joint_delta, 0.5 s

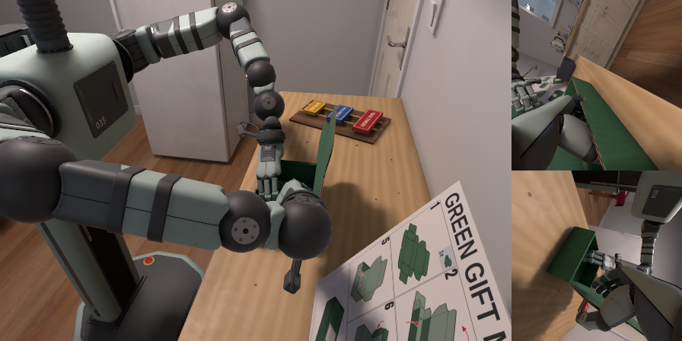R joints 107 36 50 62 -2 -71 -163, 607 -156 993, 51 59 -62, -77 64 -1, 44, tips 12 11 104, 17 67 105, 3 67 106, -11 68 102. L joints 105 24 63 96 28 -12 -106, 506 -12 895, 21 -2 -98, 2 100 -2, 67, tips 13 1 104, 17 -78 105, 3 -78 105, -10 -79 102. Torso joints 705. Base. Camera 611 -583 1399, -19 78 -60, 98 22 -4

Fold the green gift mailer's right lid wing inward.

R640529341746363722635501t500500500i500500500m500500500r500500500 L483502494493488499488485t504485501i501504501m500500500r500500500 B500500500
